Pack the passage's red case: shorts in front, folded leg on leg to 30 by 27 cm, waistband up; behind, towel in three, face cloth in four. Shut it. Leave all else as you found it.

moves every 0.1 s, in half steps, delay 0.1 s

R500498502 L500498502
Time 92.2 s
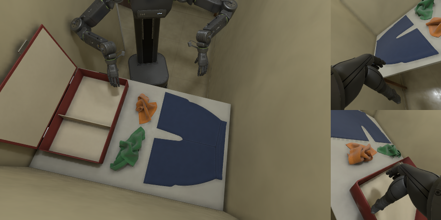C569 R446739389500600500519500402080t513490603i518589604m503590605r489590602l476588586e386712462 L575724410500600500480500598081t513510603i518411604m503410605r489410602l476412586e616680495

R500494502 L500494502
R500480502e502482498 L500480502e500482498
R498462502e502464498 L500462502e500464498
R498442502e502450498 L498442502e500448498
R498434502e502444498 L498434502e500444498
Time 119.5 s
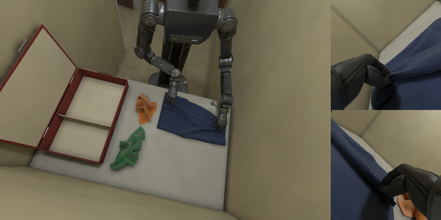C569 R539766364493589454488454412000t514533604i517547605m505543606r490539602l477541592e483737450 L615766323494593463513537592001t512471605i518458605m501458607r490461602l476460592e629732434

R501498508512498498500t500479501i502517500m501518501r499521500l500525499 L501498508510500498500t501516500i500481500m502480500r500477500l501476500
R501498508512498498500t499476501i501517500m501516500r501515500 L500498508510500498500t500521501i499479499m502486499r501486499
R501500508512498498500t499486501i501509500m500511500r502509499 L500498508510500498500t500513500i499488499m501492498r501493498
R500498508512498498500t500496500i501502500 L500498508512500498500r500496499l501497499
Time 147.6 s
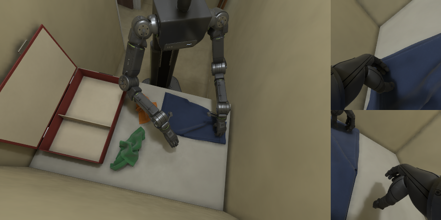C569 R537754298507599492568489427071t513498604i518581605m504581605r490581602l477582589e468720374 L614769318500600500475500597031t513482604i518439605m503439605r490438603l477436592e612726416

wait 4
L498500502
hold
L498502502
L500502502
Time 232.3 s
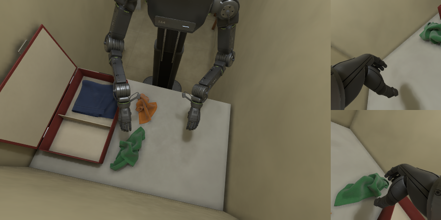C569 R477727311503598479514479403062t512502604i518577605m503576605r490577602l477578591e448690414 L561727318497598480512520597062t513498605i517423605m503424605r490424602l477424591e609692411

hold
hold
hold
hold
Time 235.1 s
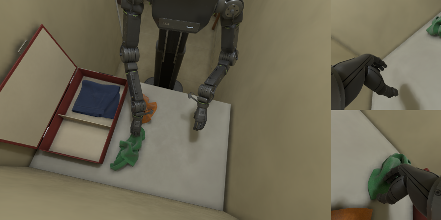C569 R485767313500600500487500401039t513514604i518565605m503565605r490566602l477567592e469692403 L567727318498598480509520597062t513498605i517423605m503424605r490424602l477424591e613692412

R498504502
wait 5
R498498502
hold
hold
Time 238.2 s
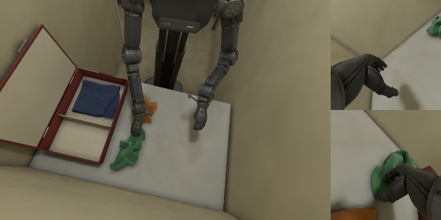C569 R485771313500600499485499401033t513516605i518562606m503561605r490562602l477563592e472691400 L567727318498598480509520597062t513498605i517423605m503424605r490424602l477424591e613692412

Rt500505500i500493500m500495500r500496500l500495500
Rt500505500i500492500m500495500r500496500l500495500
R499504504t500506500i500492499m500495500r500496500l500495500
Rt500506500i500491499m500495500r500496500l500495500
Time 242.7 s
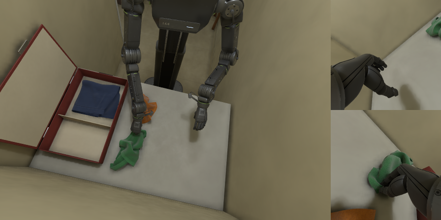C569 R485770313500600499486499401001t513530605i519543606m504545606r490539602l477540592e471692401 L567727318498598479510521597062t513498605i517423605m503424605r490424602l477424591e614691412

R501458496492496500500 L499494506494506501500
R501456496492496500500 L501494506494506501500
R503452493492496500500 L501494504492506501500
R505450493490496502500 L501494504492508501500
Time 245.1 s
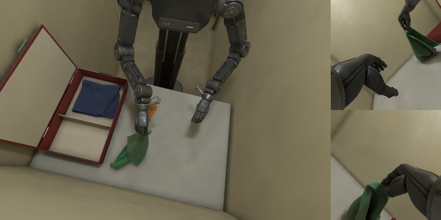C569 R497703296502586449502449414001t513531605i519544606m504545606r490539602l477540592e461691404 L564718324474583451538556574062t513498605i517423605m503424605r490424602l477424591e628685423

R520410498479494498500 L494488511489514506500
R520412498481494497500 L494490511489512506500
R518414501481496497500 L494490511489512508500
R518414501481496497500 L494488511489512508500
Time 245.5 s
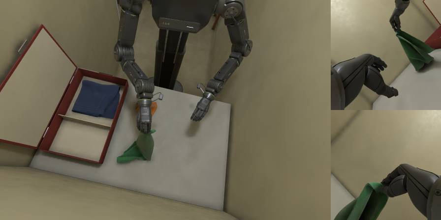C569 R500688294504579439505439421001t513531605i519544606m504546606r490538602l477540592e461690402 L563716326468579448541561567062t513498605i517423605m503424605r490424602l477424591e631683423

R516416501481496497500 L496488511491512508500
R516416501484496499500 L496488511491510506500
R516418499484496499500e499486474 L496490511491510506500
R515422501484496499500 L494490511491510506500
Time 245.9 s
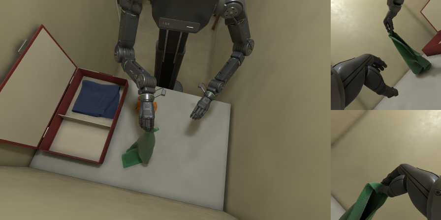C569 R503674294506573432506432427001t514531605i519544606m504546607r490538602l477540592e463689399 L562714327461575446542567561062t513498605i517423605m503424605r490424602l477424591e632681424

R514424499483496497500 L494490511491510508500
R515426501483496497500 L496490511491510508500
R515428501485496499500 L496490509491510506500
R513430502485496499500 L496490509491510506500
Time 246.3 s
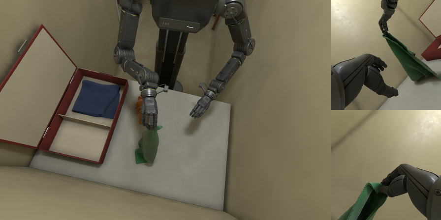C569 R506663293508568427506426433001t514532605i519544606m504546607r490538602l477540592e463687395 L562713328456571445543571556062t513498605i517423605m503424605r490424602l477424591e633681424

R513434502485496499500e492480471 L496490509493508505500
R510436500487496498500e490480471 L496492509493508505500
R508440500487496498500e492480471 L496492509493508505500
R508442500489496498500 L495492507493508505500
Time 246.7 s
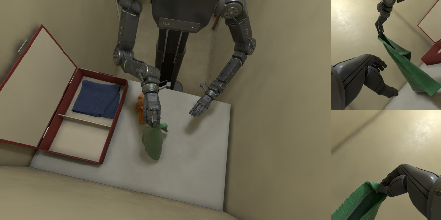C569 R509651293510561421507421440001t514532605i519544606m504546607r490538602l477540592e463684391 L561711330450566444543575550062t513498605i517423605m503424605r490424602l477424591e634680424

R509446502487498498500 L495492507
R509450502489498498500 L497492507494506503500
R507454503489498498500 L498494509494506503500
R505466503
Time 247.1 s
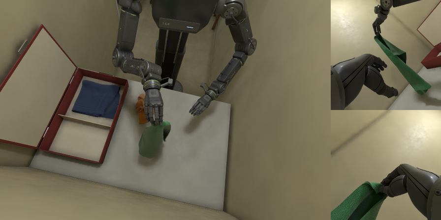C569 R510642292512556418508417445001t514532605i519544606m504546607r490538602l477540592e463682387 L560710330447563444543578546062t513498605i517423605m503424605r490424602l477424591e635680423

hold
hold
hold
hold
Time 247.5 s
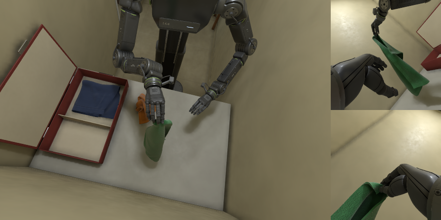C569 R511638292513554417508416447001t514532605i519544606m504546607r490538602l477540592e464681386 L560710331445562444543579544062t513498605i517423605m503424605r490424602l477424591e635679423

L498498502
hold
hold
hold
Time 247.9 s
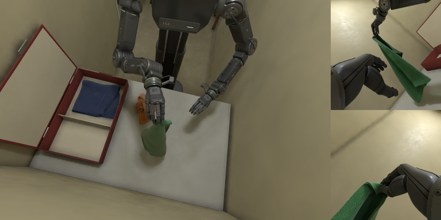C569 R511638292513554417508416447001t514532605i519544606m504546607r490538602l477540592e464681386 L560710331445562444543579544062t513498605i517423605m503424605r490424602l477424591e635679423

hold
hold
hold
hold
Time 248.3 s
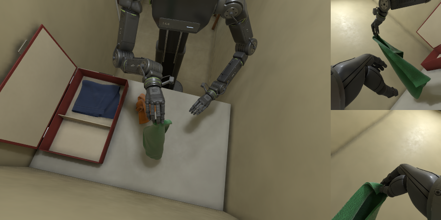C569 R511638292513554417508416447001t514532605i519544606m504546607r490538602l477540592e464681386 L560710331445562444543579544062t513498605i517423605m503424605r490424602l477424591e635679423

hold
hold
hold
hold
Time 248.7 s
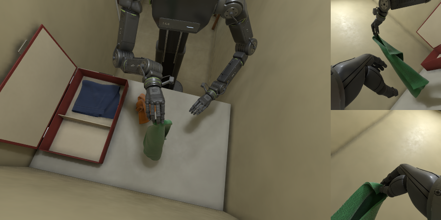C569 R511638292513554417508416447001t514532605i519544606m504546607r490538602l477540592e464681386 L560710331445562444543579544062t513498605i517423605m503424605r490424602l477424591e635679423

hold
hold
hold
hold
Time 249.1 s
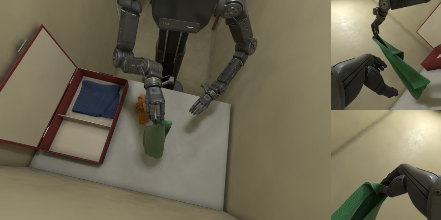C569 R511638292513554417508416447001t514532605i519544606m504546607r490538602l477540592e464681386 L560710331445562444543579544062t513498605i517423605m503424605r490424602l477424591e635679423

hold
hold
hold
hold
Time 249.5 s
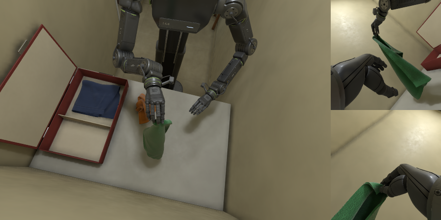C569 R511638292513554417508416447001t514532605i519544606m504546607r490538602l477540592e464681386 L560710331445562444543579544062t513498605i517423605m503424605r490424602l477424591e635679423

hold
hold
hold
hold
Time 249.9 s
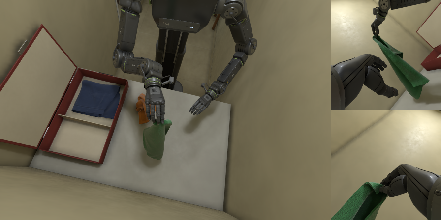C569 R511638292513554417508416447001t514532605i519544606m504546607r490538602l477540592e464681386 L560710331445562444543579544062t513498605i517423605m503424605r490424602l477424591e635679423

hold
hold
hold
hold
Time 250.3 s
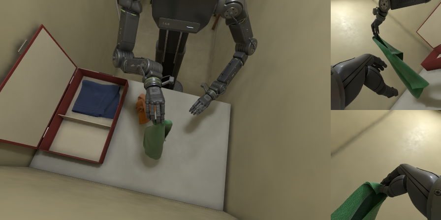C569 R511638292513554417508416447001t514532605i519544606m504546607r490538602l477540592e464681386 L560710331445562444543579544062t513498605i517423605m503424605r490424602l477424591e635679423

hold
hold
hold
hold
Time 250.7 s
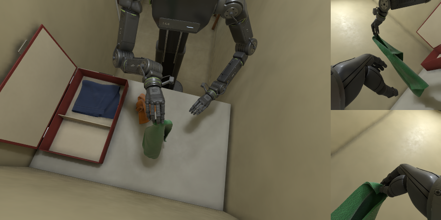C569 R511638292513554417508416447001t514532605i519544606m504546607r490538602l477540592e464681386 L560710331445562444543579544062t513498605i517423605m503424605r490424602l477424591e635679423

hold
hold
hold
hold
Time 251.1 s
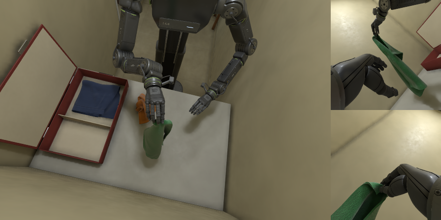C569 R511638292513554417508416447001t514532605i519544606m504546607r490538602l477540592e464681386 L560710331445562444543579544062t513498605i517423605m503424605r490424602l477424591e635679423

hold
hold
hold
hold
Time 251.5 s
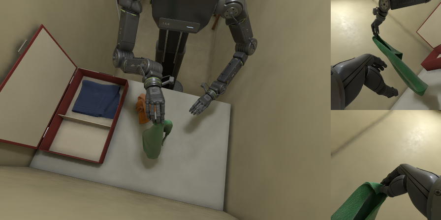C569 R511638292513554417508416447001t514532605i519544606m504546607r490538602l477540592e464681386 L560710331445562444543579544062t513498605i517423605m503424605r490424602l477424591e635679423

hold
hold
hold
hold
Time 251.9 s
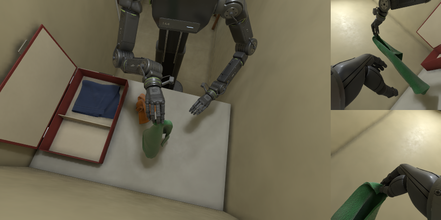C569 R511638292513554417508416447001t514532605i519544606m504546607r490538602l477540592e464681386 L560710331445562444543579544062t513498605i517423605m503424605r490424602l477424591e635679423

hold
hold
hold
hold
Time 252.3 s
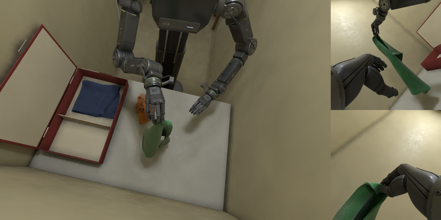C569 R511638292513554417508416447001t514532605i519544606m504546607r490538602l477540592e464681386 L560710331445562444543579544062t513498605i517423605m503424605r490424602l477424591e635679423

hold
hold
hold
hold
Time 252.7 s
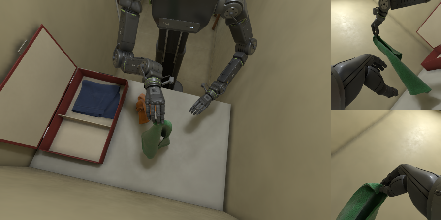C569 R511638292513554417508416447001t514532605i519544606m504546607r490538602l477540592e464681386 L560710331445562444543579544062t513498605i517423605m503424605r490424602l477424591e635679423

hold
hold
hold
hold
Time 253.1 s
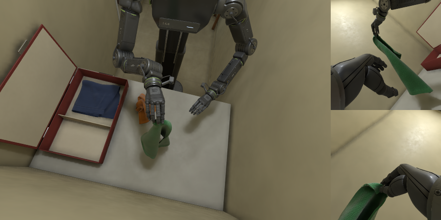C569 R511638292513554417508416447001t514532605i519544606m504546607r490538602l477540592e464681386 L560710331445562444543579544062t513498605i517423605m503424605r490424602l477424591e635679423

hold
hold
hold
hold
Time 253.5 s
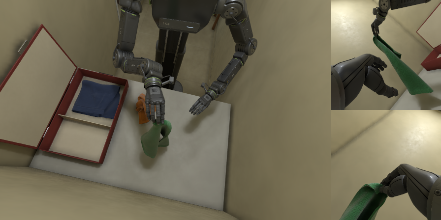C569 R511638292513554417508416447001t514532605i519544606m504546607r490538602l477540592e464681386 L560710331445562444543579544062t513498605i517423605m503424605r490424602l477424591e635679423

hold
hold
hold
hold
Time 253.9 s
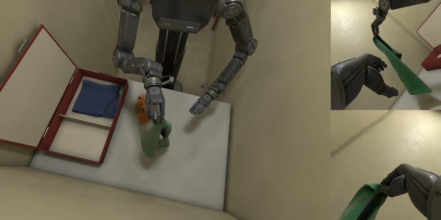C569 R511638292513554417508416447001t514532605i519544606m504546607r490538602l477540592e464681386 L560710331445562444543579544062t513498605i517423605m503424605r490424602l477424591e635679423

hold
hold
hold
hold
